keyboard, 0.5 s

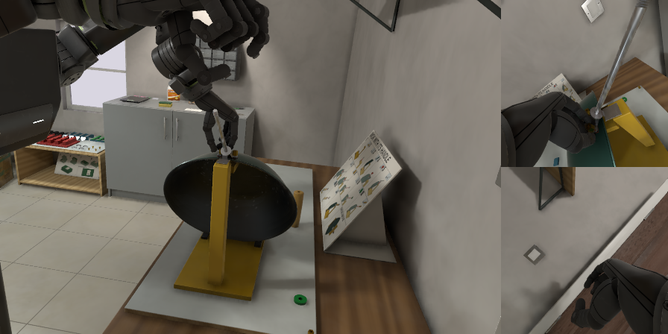R -5 29 356, 63 77 -10, 76 -64 -12, 11, tips 14 23 91, 14 56 92, 5 36 62, -8 34 55, -17 33 50. L -44 224 748, 0 100 0, -99 0 -13, 6, tips 12 -26 104, 17 -53 106, 4 -36 100, -11 -41 102, -23 -41 92. Base. Camera 538, 3 33 94, 100 -8 0

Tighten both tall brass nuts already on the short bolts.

L> d2 f1 q10 x1
